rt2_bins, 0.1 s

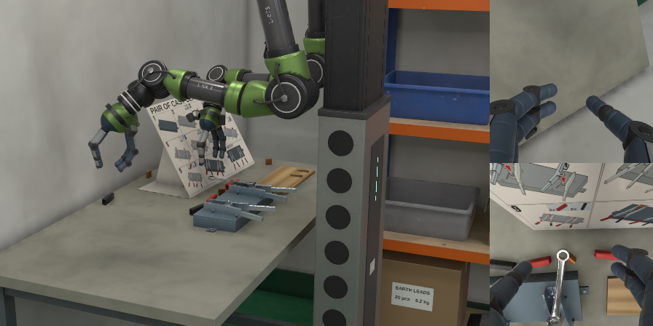R 380 -193 914, 0 5 -100, -1 -100 -5, 93, tips 0 -56 145, 12 54 146, -12 55 147. L 411 295 1021, 25 6 -97, 60 78 20, 34, tips 0 26 146, 12 -25 147, -12 -25 147. Base. Camera -620 1828 1549, 39 -88 -28, -92 -40 0

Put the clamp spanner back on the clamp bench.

0 127 129 127 129 128 129 110 128 132 128 128 124 128 128 125 128 128 128 128 128 128 128 186 128 128 128 128 128 128 128 128 128 128 128 128
